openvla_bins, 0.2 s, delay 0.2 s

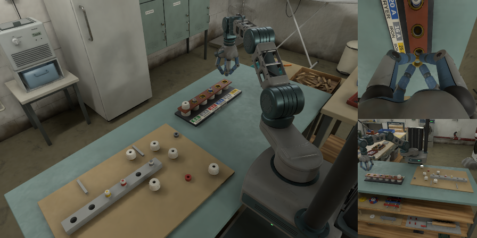R 267 -266 1323, 4 78 63, 6 -63 77, 20, tips 0 -19 157, 19 0 157, 0 20 157, -20 0 157. Base. Camera 771, -4 -77 -64

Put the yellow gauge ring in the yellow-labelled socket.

127 128 128 128 128 128 8 128 128 128 128 128 128 128 128 128 128 128 128 128 128 128
